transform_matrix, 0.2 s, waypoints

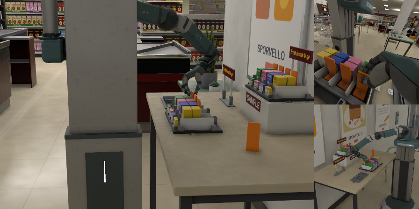R 306 -412 956, -54 3 -84, -1 100 4, 15, tips 15 32 124, 21 62 125, 5 62 125. Base. Camera -1492 -15 1348, 96 -12 -24, -12 -99 1
matrix: -0.842 -0.011 -0.539 0.306 -0.032 0.999 0.029 -0.412 0.538 0.042 -0.842 0.956; gripper: 0.015; thumb: 0.015 0.032 0.124; index: 0.021 0.062 0.125; middle: 0.005 0.062 0.125
base: 0.000 0.000 0.000

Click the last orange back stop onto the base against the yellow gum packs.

matrix: -0.841 -0.016 -0.540 0.306 -0.036 0.999 0.026 -0.412 0.539 0.042 -0.841 0.958; gripper: 0.018; thumb: 0.015 0.031 0.124; index: 0.021 0.063 0.125; middle: 0.005 0.063 0.125
